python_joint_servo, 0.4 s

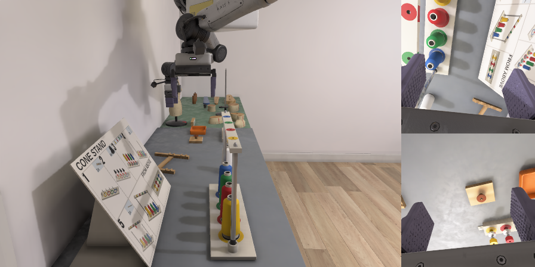R joints -48 24 -1 132 15 -82 51, 110 -300 211, 0 0 -100, -57 -82 0, 94. L joints 71 81 -107 135 46 -78 -53, 314 399 374, 13 26 -96, 88 -47 0, 94. Torso joints 675. Base. Camera 659 1133 497, -43 -86 -29, -89 45 -1
right.servo_j([-0.844, 0.411, -0.021, 2.312, 0.256, -1.428, 0.891])
right.gripper.move(0.094)
left.servo_j([1.239, 1.408, -1.868, 2.361, 0.809, -1.362, -0.920])
left.gripper.move(0.094)
torso.move(0.675)
base.move(0.000, 0.000, 0.000)

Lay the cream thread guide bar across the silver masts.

finish()
